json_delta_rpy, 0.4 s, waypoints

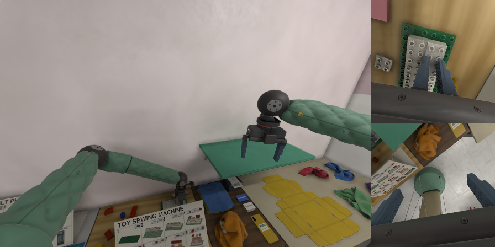R 610 -200 581, 0 0 -100, 0 -100 0, 110. L 760 153 48, 0 0 -100, -93 -37 0, 13. Base. Camera 158 15 874, 92 16 -36, 17 -99 0

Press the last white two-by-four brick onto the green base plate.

{"right": {"position": {"x": 0.2, "y": 0.0, "z": -0.1}, "rotation": {"roll": 0.0, "pitch": 0.1, "yaw": 0.0}}, "left": {"position": {"x": -0.5, "y": 0.1, "z": -4.8}}}
